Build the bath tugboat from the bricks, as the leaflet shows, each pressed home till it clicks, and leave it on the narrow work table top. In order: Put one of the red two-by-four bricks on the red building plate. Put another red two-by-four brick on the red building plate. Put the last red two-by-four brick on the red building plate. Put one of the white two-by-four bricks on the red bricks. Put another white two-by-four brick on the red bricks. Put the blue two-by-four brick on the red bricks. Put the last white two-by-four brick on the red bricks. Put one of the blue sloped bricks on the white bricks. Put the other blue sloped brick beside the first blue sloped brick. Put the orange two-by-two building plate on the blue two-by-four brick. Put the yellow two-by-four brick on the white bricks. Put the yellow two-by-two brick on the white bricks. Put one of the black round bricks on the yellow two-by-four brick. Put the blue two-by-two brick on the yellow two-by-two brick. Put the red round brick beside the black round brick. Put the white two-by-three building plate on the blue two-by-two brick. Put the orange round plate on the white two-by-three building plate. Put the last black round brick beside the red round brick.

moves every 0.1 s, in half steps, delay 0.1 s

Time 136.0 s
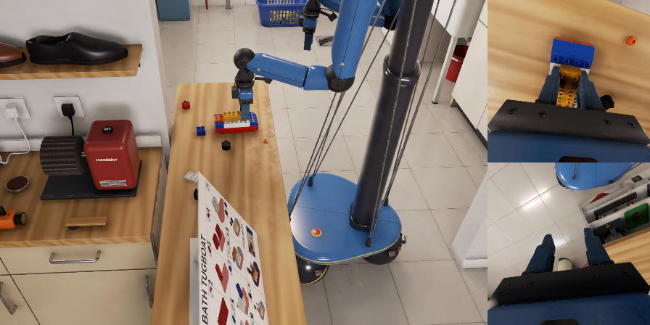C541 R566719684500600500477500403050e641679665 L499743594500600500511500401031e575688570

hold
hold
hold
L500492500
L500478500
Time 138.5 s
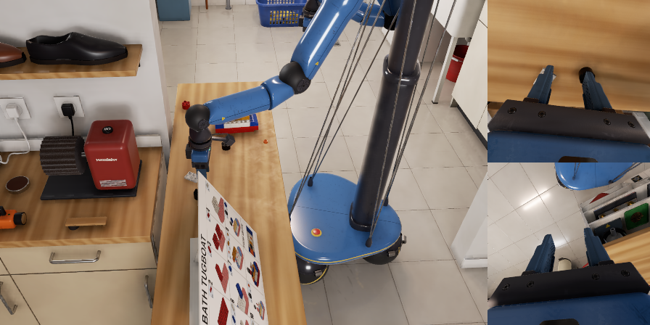C541 R566719684500600500477500403050e641679664 L464745508500600500494500400049e532671544

L488510474
hold
hold
hold
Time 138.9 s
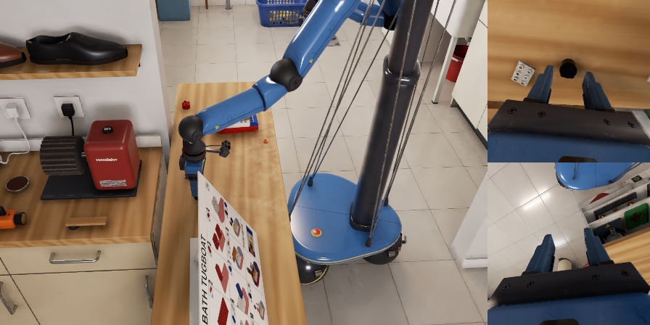C541 R566719684500600500477500403050e641679665 L462746503500600500493500400049e530669542

hold
L500514500
L500528500
L500534500
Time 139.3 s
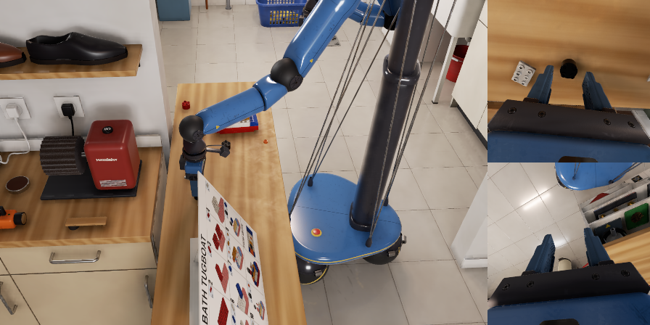C541 R566719684500600500477500403050e641679665 L462748503500600500493500400049e529668541

L500530500500500500460
L500518500500500500460
L501508502500500500460
L501502502500500500460
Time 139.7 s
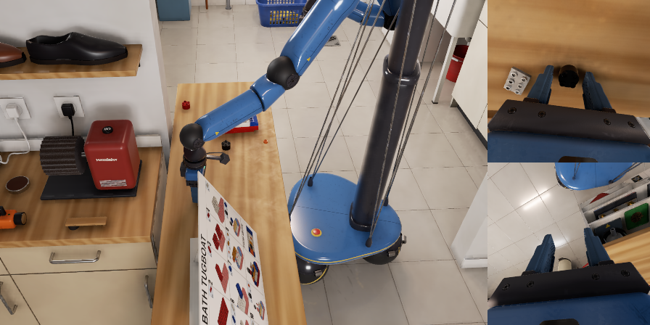C541 R566719684500600500477500403050e641679665 L462754503500600500493500400040e527666540

L500500500500500500467
hold
hold
hold
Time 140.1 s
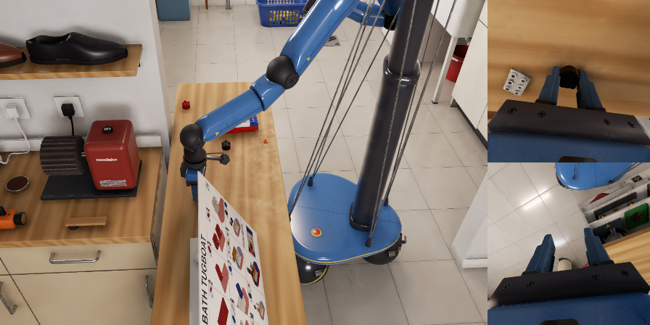C541 R566719684500600500477500403050e641679665 L462754503500600500493500400030e526666540

hold
L501486502
L501472502
L503458510
L506448523
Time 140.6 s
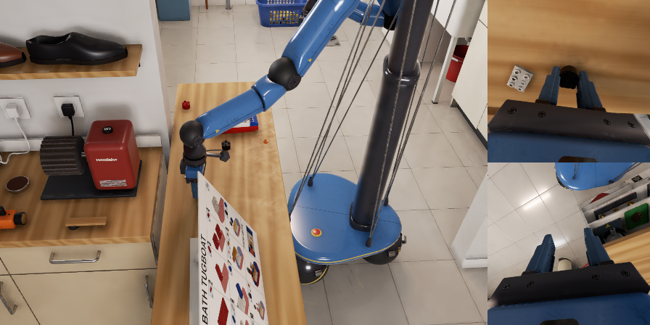C541 R566719684500600500477500403050e641679665 L462748504500600500493500400030e530669542

L514456554502496499500
L519470585502494499500
L522480598500494500500
L523484600500494500500
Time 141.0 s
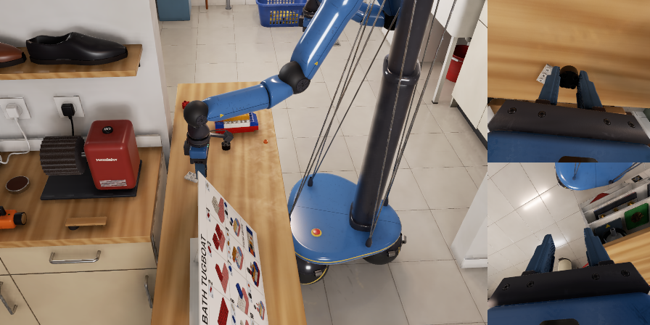C541 R566719684500600500477500403050e641679665 L466741520499600500497499400030e539677552

L524486601502494499500
L524484601502494499500
L523484600502494499500
L523482600502494499500
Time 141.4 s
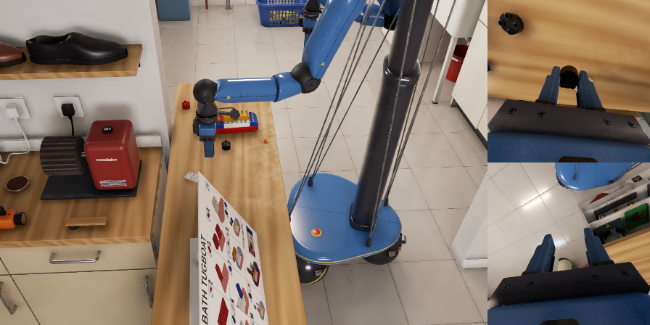C541 R566719684500600500477500403050e641679665 L471737542500600500501500400030e548683562

L523482600502494499500
L523484600502492499500
L524486601500492500500
L524488601500494500500
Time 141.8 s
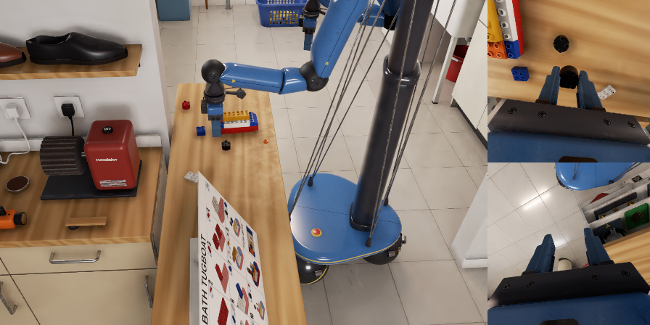C541 R566719684500600500477500403050e641679665 L476733564500600499506499400030e555685568

L523492600502494499500
L522496598502494499500
L522502592502494499500
L520510582
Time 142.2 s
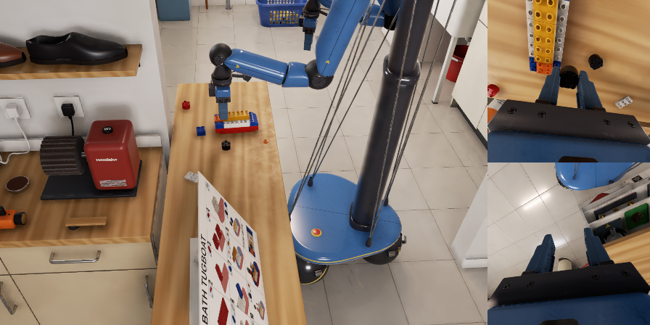C541 R566719684500600500477500403050e641679665 L481732585500600499511499401030e559686573

L512518553503496500500
L505520524
L500514507
L501504502500500500500
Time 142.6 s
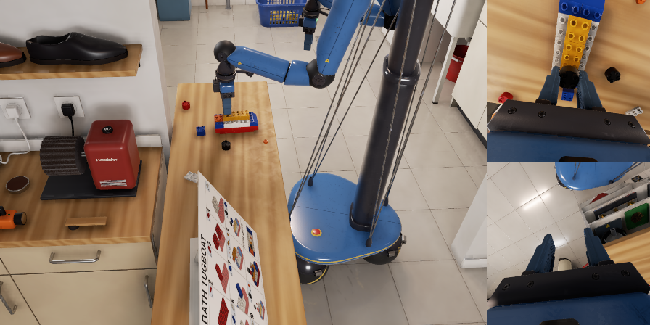C541 R566719684500600500477500403050e641679665 L483736592500600500513500401030e560686574

L500500500
hold
L500500500
hold
L500504500
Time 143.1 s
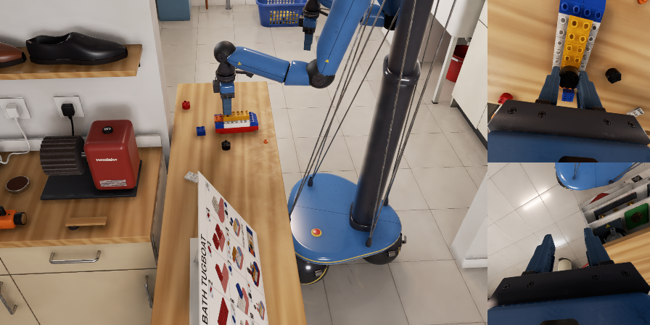C541 R566719684500600500477500403050e641679665 L483736593500600500513500401030e560686574

hold
L500506500
L500510500
L502514499
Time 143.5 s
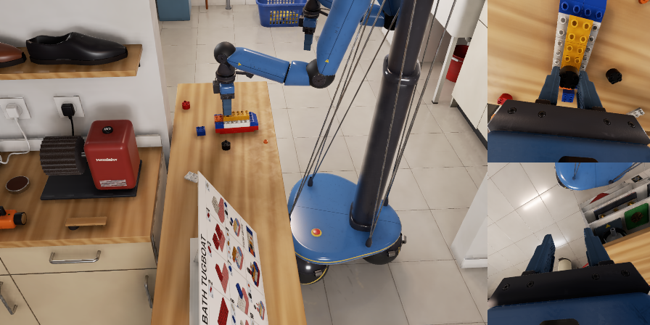C541 R566719684500600500477500403050e641679665 L483737592500600500513500401030e560686574

L502520499
L502526499
L502512499
L502502499
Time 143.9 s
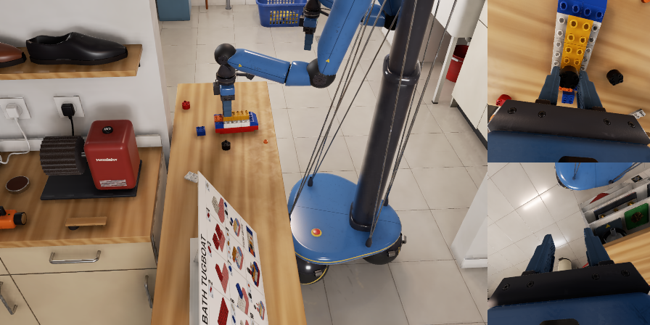C541 R566719684500600500477500403050e641679665 L483738592499600500513500401030e560686574

L502500499
hold
hold
hold
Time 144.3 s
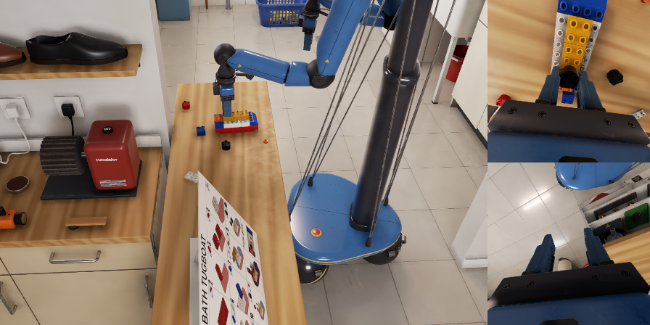C541 R566720684500600500477500403050e641679665 L483738592500600500513500401030e561686574

L500500500500502500514
hold
hold
L500500500
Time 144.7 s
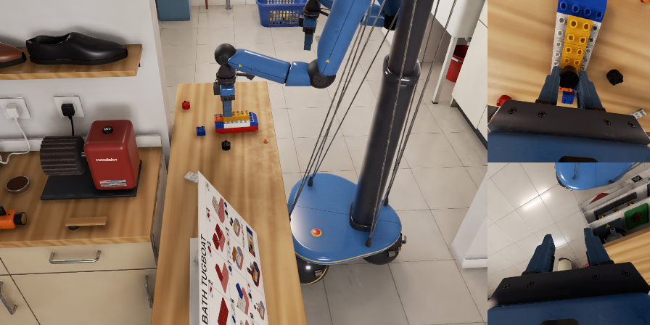C541 R566719684500600500477500403050e641679665 L483738592500600500512500401030e561686574

hold
hold
L500492500
L500478500
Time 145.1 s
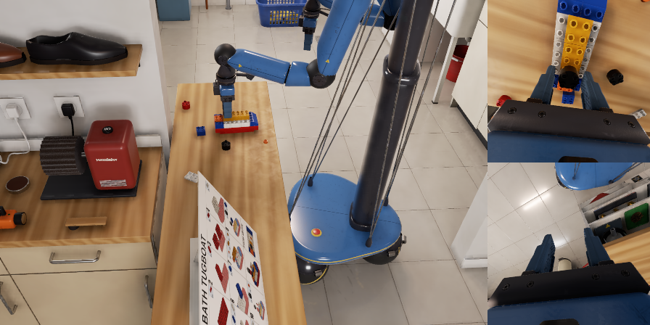C541 R566719684500600500477500403050e641679665 L483738592500600500512500401044e561686574

L488466497500498500505
L466458490
L444480484499498498500
L429528480499496498500
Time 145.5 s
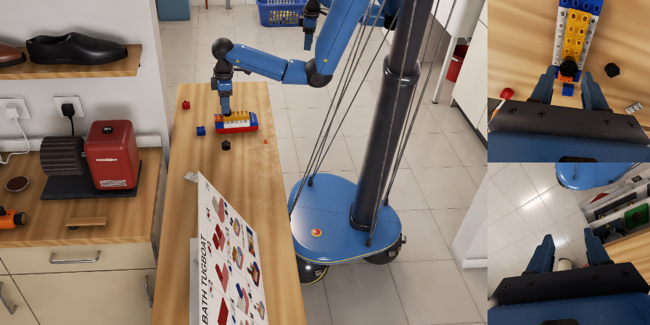C541 R566719684500600500477500403050e641679665 L478731591499600500513500401044e553684575

L422558478500494500500
L425562478
L440550482501498502500
L465536489
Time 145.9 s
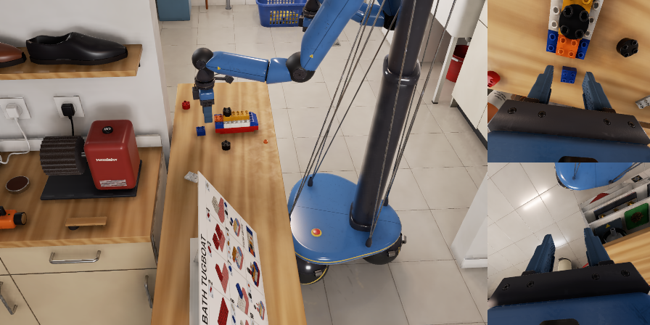C541 R566719684500600500477500403050e641679665 L462742586501600500516500401049e539679575

L485522496498498501500
hold
L500500500
hold
